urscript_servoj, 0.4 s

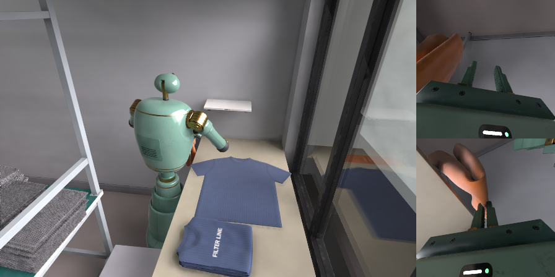R joints 39 23 -63 113 57 -84 81, 410 20 886, 32 48 -81, -31 87 39, 7. L joints 38 44 -81 128 53 -105 116, 318 160 813, 31 1 -95, -2 100 0, 39. Torso joints 364. Base. Camera -1191 -948 1877, 79 40 -47, 46 -89 1
servoj([0.6735, 0.4067, -1.0966, 1.9783, 0.9969, -1.4622, 1.4059]) # right
rq_move(240) # right
servoj([0.6589, 0.7712, -1.4075, 2.2328, 0.9325, -1.8276, 2.0190]) # left
rq_move(164) # left
set_torso([0.364])
set_base([0.000, 0.000, 0.0000])

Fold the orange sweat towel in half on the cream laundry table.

servoj([0.6097, 0.4880, -1.0423, 1.9032, 1.0652, -1.1652, 1.1935]) # right
rq_move(244) # right
